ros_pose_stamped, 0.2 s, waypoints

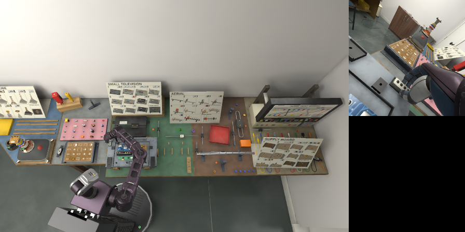R 434 190 845, -2 0 -100, -37 93 1, 11, tips 13 28 104, 20 52 105, 5 51 104, -9 36 47, -18 35 42. Base. Camera 54 -444 2472, 42 13 -90, 32 -95 1
pose: {position: {x: 0.4336, y: 0.1902, z: 0.8450}, orientation: {x: 0.188, y: -0.982, z: -0.004, w: 0.010}}
gripper: {position: 0.0110}
thumb: {thumb_x: 0.0129, thumb_y: 0.0281, thumb_z: 0.1036}
index: {index_x: 0.0199, index_y: 0.0520, index_z: 0.1047}
middle: {middle_x: 0.0049, middle_y: 0.0514, middle_z: 0.1043}
ring: {ring_x: -0.0087, ring_y: 0.0357, ring_z: 0.0465}
little: {little_x: -0.0185, little_y: 0.0354, little_z: 0.0423}
base: {forward: 0.0000, left: 0.0000, turn_left: 0.000}

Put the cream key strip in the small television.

pose: {position: {x: 0.4342, y: 0.1897, z: 0.8438}, orientation: {x: 0.188, y: -0.982, z: -0.002, w: 0.012}}
gripper: {position: 0.0091}
thumb: {thumb_x: 0.0129, thumb_y: 0.0271, thumb_z: 0.1036}
index: {index_x: 0.0199, index_y: 0.0529, index_z: 0.1047}
middle: {middle_x: 0.0049, middle_y: 0.0524, middle_z: 0.1042}
ring: {ring_x: -0.0090, ring_y: 0.0351, ring_z: 0.0472}
little: {little_x: -0.0181, little_y: 0.0354, little_z: 0.0423}
base: {forward: 0.0000, left: -0.0001, turn_left: 0.000}
